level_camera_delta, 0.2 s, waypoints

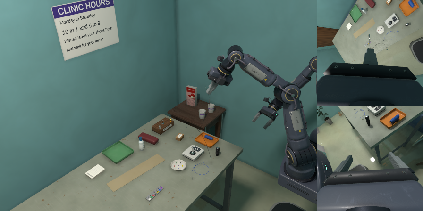R 610 1041 1469, -68 65 -33, -30 16 94, 110. L 212 614 1166, -47 87 14, 88 46 9, 0. Base. Camera 1994, -3 50 86, 100 7 0

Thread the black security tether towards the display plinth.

R500500500500500500500 L500500500500500500500 B507493502
